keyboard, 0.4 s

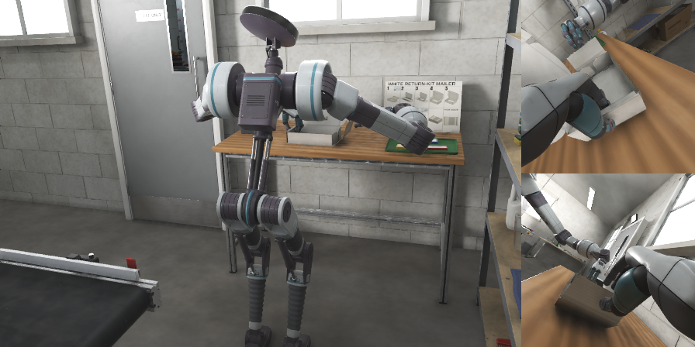R 467 575 2447, -69 64 34, -57 -77 28, 29, tips 21 33 153, 30 82 155, 6 82 154. L 148 654 2590, 3 100 -2, -91 4 41, 7, tips 22 -44 152, 30 -71 154, 6 -71 154. Base. Camera 1519, -2 33 95, 100 5 0

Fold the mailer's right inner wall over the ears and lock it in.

R> d23 f29 s11 x1 L> x7
